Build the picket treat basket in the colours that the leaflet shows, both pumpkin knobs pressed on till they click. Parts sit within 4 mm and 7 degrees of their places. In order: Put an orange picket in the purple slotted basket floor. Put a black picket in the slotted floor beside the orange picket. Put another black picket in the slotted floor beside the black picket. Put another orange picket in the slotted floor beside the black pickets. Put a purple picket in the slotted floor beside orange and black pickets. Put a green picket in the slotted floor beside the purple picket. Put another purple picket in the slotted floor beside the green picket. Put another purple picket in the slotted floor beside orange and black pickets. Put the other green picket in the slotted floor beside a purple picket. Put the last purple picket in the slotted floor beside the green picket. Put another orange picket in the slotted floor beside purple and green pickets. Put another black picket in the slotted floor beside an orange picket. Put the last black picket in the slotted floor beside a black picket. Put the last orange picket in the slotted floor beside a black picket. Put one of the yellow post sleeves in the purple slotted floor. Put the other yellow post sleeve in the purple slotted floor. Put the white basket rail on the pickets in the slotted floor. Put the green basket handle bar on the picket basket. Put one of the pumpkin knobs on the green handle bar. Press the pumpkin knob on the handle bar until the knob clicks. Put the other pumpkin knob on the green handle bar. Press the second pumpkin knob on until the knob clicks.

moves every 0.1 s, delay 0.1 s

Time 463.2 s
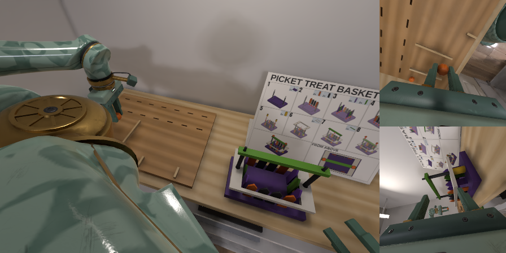C546 R587608274470500595500600500070e577599154 L442598353499600500486500401026e391528306 E554547

L554488483500498499500e514508533
L555488485500498500500e520510541
L556488487500498500500
L556488488500498499500
L555489486499498499500
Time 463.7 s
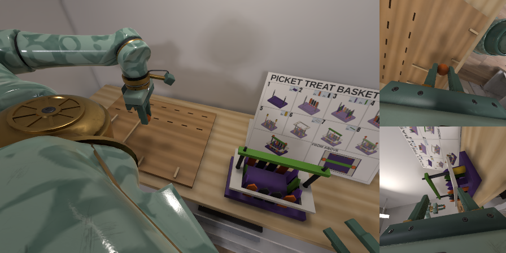C546 R587608274470500595500600500070e577599154 L471592345499600500490500400026e404533327 E554547

L554489484500497500500
L552489481
L551488477500498499500
L550488475500498499500
L550489474500498499500e564507527
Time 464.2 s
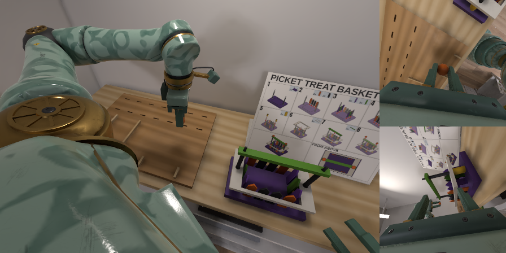C546 R587608274470500595500600500070e577599154 L498586335500600500494500400026e431539349 E554547

L551491475500498500500
L552492477500498500500
L554494479500497499500
L554496479
L554498480500498499500
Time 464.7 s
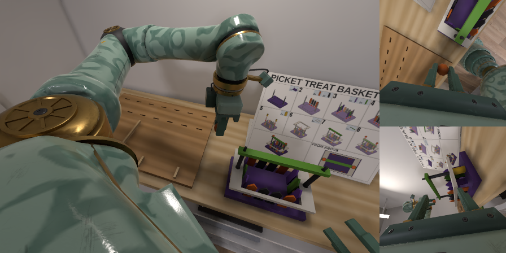C546 R587608274470500595500600500070e577599154 L526581323499600500499500400026e467541355 E554547

L554499480500498499500
L554499481500498499500
L554499481500498499500
L554500481500498499500
L554500480500498499500
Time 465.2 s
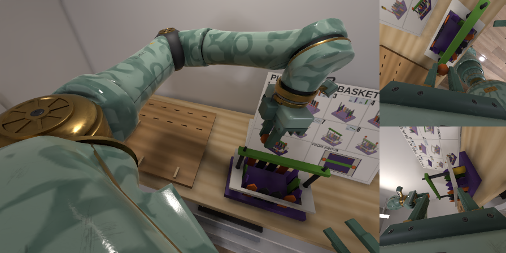C546 R587608274470500595500600500070e577599154 L554581312499600500503500400026e497540348 E554547

L554500481500498499500
L552500482500498499500
L545501484500498499500
L536502488500498498500
L524504493
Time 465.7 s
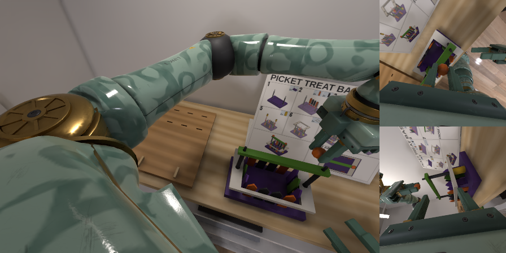C546 R586608274470500595500600500070e577599154 L580581302499600500507500400026e518538334 E554547

L513506497
L506507500
L502505500
hold
hold
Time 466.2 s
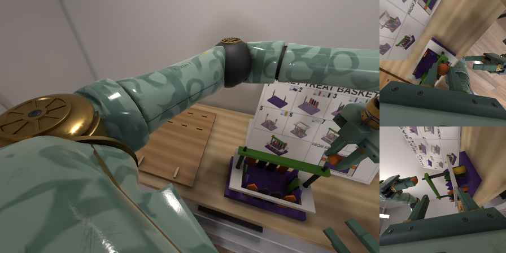C546 R587608274470500595500600500070e577599154 L585584301500600500508500400026e520539331 E554547

hold
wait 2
L499507500
L499513500e500512500
L499513500
L500509500
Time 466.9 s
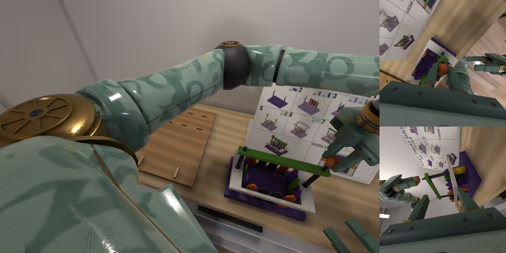C546 R587608274470500595500600500070e577599154 L585586301500600500508500400026e520541331 E554547

L500506500
L500506500
L500508500
L499509500
L499506500
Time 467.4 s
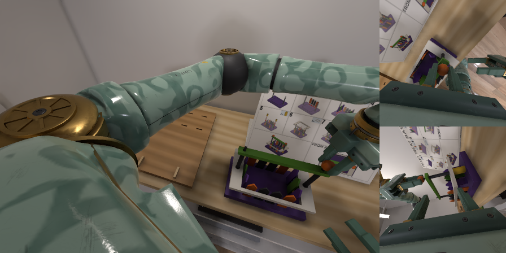C546 R587608273470500595500600500070e577599154 L585591301500600500508500400026e520545331 E554547

hold
hold
L500500500500500500510
L500500500500500500508
hold
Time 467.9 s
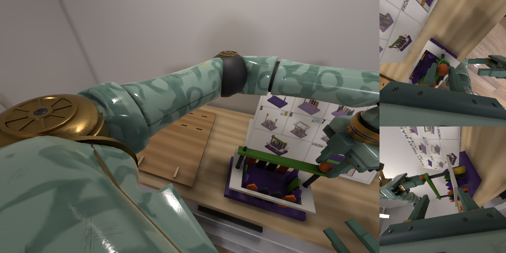C546 R586608273470500595500600500070e577599154 L585592301500600500508500400034e520545331 E554547

hold
L499496499
L499491500
L500487500
L500486500
L499490499
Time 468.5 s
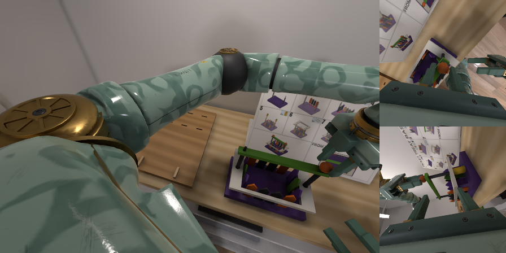C546 R587608273470500595500600500070e577599154 L585589301501600500508500400034e520543331 E554547

L499495500
L500498500
L500499500500500500479
hold
hold
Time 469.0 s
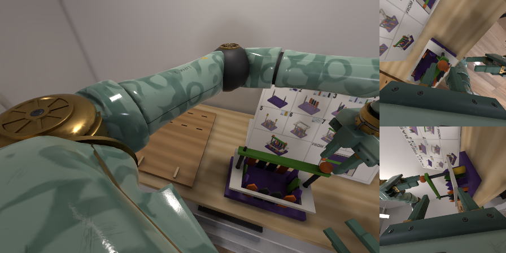C546 R586608273470500595500600500070e577599154 L585587301500600500508500400013e520542331 E554547

hold
hold
L500503500
L500506500
L499508500
L499508499
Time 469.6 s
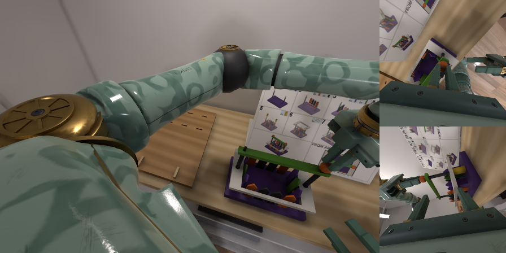C546 R587608274470500595500600500070e577599154 L585588301501600500508500400013e520543331 E554547

L499511500
L499514500
L499514500
L499512500
L499505500
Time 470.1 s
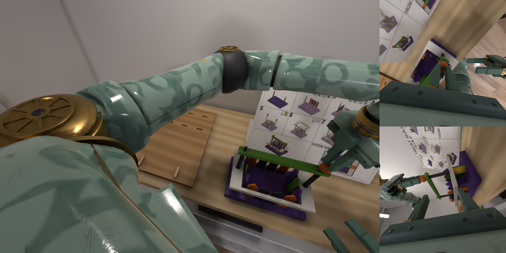C546 R587608274470500595500600500070e578599154 L586588301502600500508500400013e520543332 E554547

L499498500500500502521
L499496500500500501500
hold
hold
L500500500
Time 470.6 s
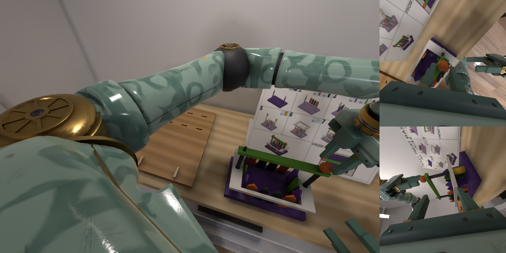C546 R587608273470500595500600500070e577599154 L585587301500600500508500400034e520542331 E554547

L500505500
L499510499
L499512499
L500510500
L500506500
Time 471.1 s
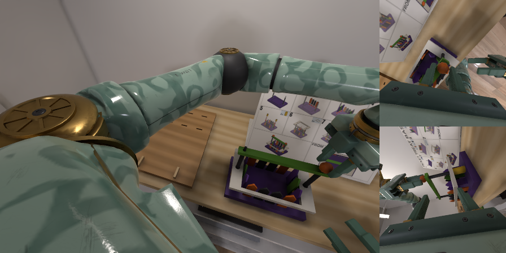C546 R587608273470500595500600500070e577599154 L585592301500600500508500400034e520544331 E554547

hold
L499500500
L499500500500500500466
hold
hold
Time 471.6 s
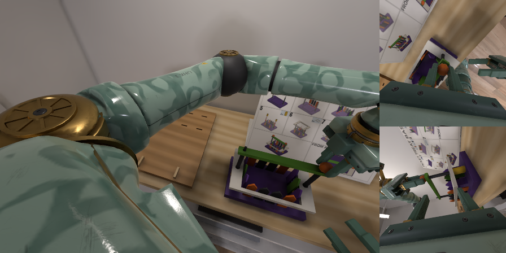C546 R586608274470500595500600500070e577599154 L585592301500600500508500400026e520545331 E554547

hold
hold
L500498500
L500497500
hold
hold
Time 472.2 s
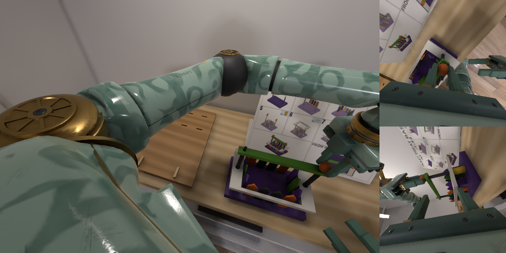C546 R586608273470500595500600500070e577599154 L585592301500600500508500400026e520545331 E554547

hold
hold
hold
hold
L499498499
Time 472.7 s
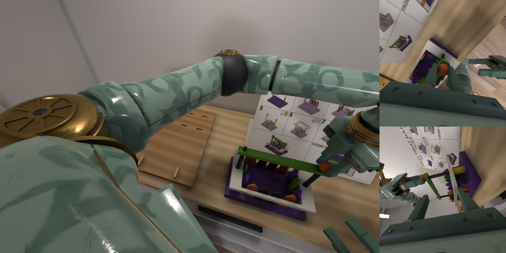C546 R586608273470500595500600500070e577599154 L585592301500600500508500400026e520545331 E554547

L499500499500500500512
hold
hold
hold
hold
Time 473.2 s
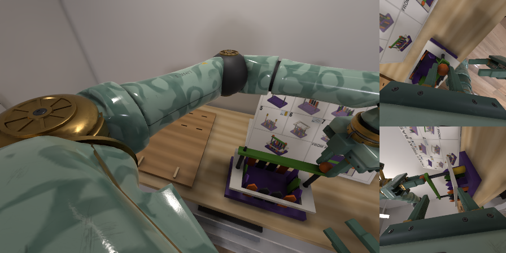C546 R586608273470500595500600500070e577599154 L585592301500600500508500400026e520545331 E554547

hold
L500497500
L500486500
L497474501500500500504e498489502
L482473508e487489513
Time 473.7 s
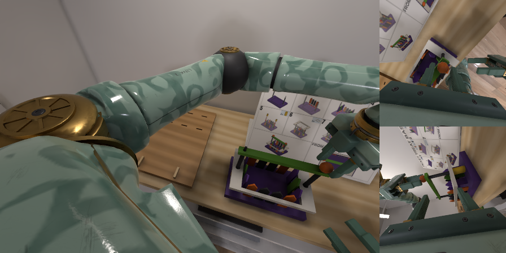C546 R586608274470500595500600500070e577599154 L585587301500600500508500400042e520542331 E554547

L466479517
L454489523500499500500
L449496525
L447499525500499501500
L447500525500499501500
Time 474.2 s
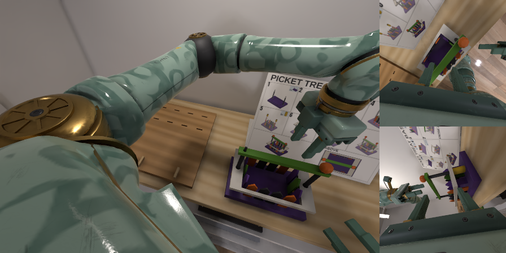C546 R587608274470500595500600500070e577599154 L563581312501600500509500400042e500540346 E554547

L446500525
L446500526499498501500
L446501525
L447501525e443503509
L447503525500499501500
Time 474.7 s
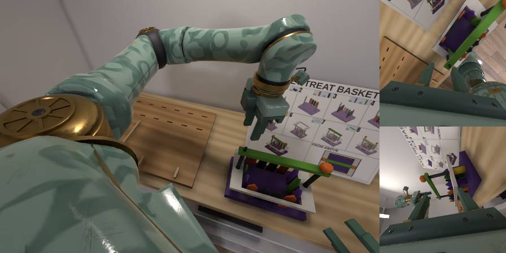C546 R587608274470500595500600500070e577599154 L536582325501600500511500401042e471541355 E554547

L447504525
L446506525500499501500
L447508525500499501500
L448511525
L448512524500499501500
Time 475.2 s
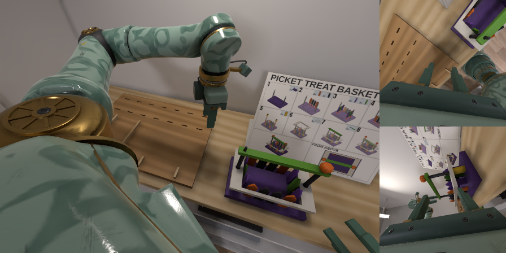C546 R587608274470500595500600500070e577599154 L509585339501600500513500401042e438540351 E554547

L449513524
L449514524500499501500
L449514524
L450514524500499500500
L450514524e466489468
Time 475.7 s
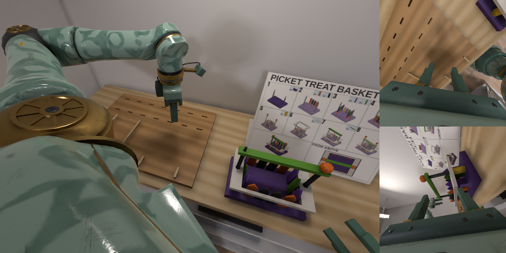C546 R587608274470500595500600500070e577599154 L482593351500600499514499401042e411534336 E554547

L450514523500498500500e470492469
L450514524e476493472
L450514524e481493475
L450515524e485494479
L450514524501499501500e488496482
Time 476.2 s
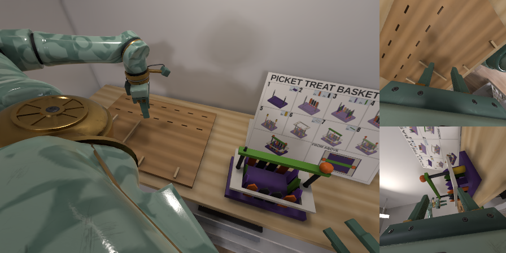C546 R587608274470500595500600500070e577599154 L456601364500600499516499401042e399531322 E554547

L450514524e491497486
L450514524500499500500e494499490
L450514524500499500500e497501495
L450514524e498503497
L451514524501499500500e500504501
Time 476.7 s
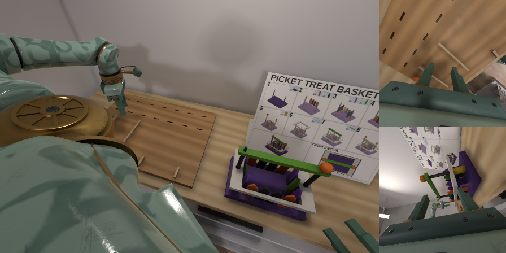C546 R587608274470500595500600500070e577599154 L429609377500600499517499402042e396531317 E554547

L451514525501498500500e503505506
L451515525e505508510
L453515524500499501500e507512512
L461517520e509511514
L472518514e509512514
